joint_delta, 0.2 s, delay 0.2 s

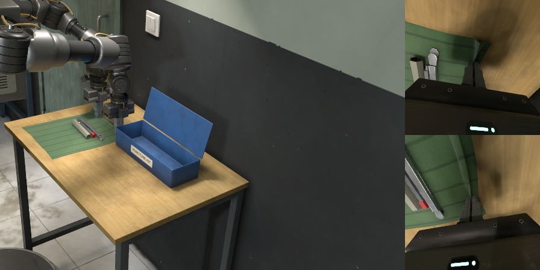R joints 78 -14 -120 54 -61 6 69, 532 34 13, 1 0 -100, 100 6 1, 2. L joints 74 23 -105 83 -67 -12 64, 519 194 13, 0 0 -100, 100 7 0, 2. Torso joints 810. Base. Camera -240 -1473 934, 55 69 -48, 81 -57 10

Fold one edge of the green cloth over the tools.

R515514518547485486522501 L510511508534483498523501 B500500500
